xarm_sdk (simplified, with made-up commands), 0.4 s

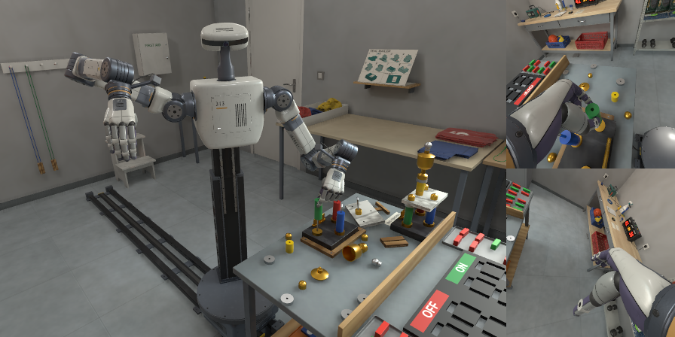R 502 -359 489, 0 0 -100, 100 0 0, 96, tips 15 -12 123, 21 106 124, 4 106 125, -13 107 122, -28 104 102. L 423 259 174, -19 -36 -92, -90 43 1, 13, tips 15 -26 124, 16 -65 125, 6 -45 63, -10 -42 56, -22 -41 51. Base. Camera 1416 -252 775, -89 23 -38, 26 96 -3
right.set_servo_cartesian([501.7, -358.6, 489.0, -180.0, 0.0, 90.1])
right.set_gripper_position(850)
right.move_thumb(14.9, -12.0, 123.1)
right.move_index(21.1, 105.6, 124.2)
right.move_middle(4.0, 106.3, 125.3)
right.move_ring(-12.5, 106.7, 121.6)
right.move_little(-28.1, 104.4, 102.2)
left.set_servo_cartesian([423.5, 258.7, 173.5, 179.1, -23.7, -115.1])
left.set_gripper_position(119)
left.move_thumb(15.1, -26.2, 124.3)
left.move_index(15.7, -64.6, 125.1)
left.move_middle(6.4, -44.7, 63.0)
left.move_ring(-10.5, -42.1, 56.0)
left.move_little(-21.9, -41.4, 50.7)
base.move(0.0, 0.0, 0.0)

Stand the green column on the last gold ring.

right.set_servo_cartesian([501.8, -358.8, 488.8, -180.0, 0.0, 90.1])
left.set_servo_cartesian([423.9, 259.1, 120.0, 179.1, -23.6, -115.1])
left.set_gripper_position(1)
left.move_thumb(16.3, -39.4, 120.3)
left.move_index(17.6, -51.4, 121.1)
left.move_middle(6.4, -44.2, 63.6)
left.move_ring(-10.2, -41.9, 56.2)
left.move_little(-21.4, -41.0, 51.5)
base.move(0.1, 0.0, 0.0)
